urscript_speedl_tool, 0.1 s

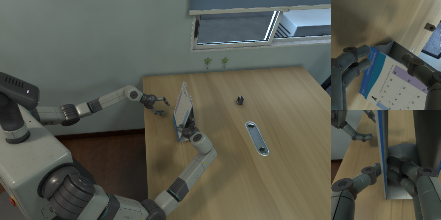R 99 926 741, -27 50 83, 96 15 22, 3, tips 0 -12 146, 12 9 147, -12 8 147. L -5 984 931, 81 59 5, 54 -77 35, 45, tips 0 32 145, 12 -31 147, -12 -30 147. Camera 1059, 0 73 68, 100 0 0

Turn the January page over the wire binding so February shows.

speedl(in_tool([0.000, 0.000, 0.000, 0.00, 0.00, 0.00]), a=5) # right
rq_move(236) # right
set_thumb([0.000, -0.044, 0.002]) # right
set_index([0.000, 0.048, 0.001]) # right
set_middle([0.000, 0.041, 0.001]) # right
speedl(in_tool([0.000, 0.000, 0.000, 0.00, 0.00, 0.00]), a=5) # left
rq_move(163) # left
set_thumb([0.000, 0.000, 0.000]) # left
set_index([0.000, 0.000, 0.000]) # left
set_middle([0.000, 0.000, 0.000]) # left
